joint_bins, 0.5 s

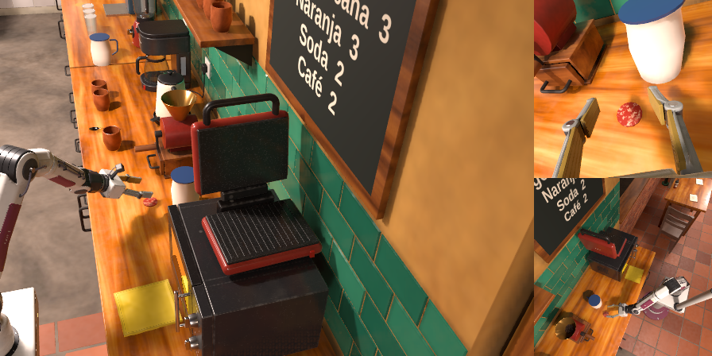R joints -53 36 103 -120 27 -32, 546 507 99, 77 36 -52, 33 -93 -15, 74. Camera 375 -1159 1395, 30 74 -60, 94 -32 7

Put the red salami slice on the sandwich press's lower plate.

129 149 118 108 131 123 131
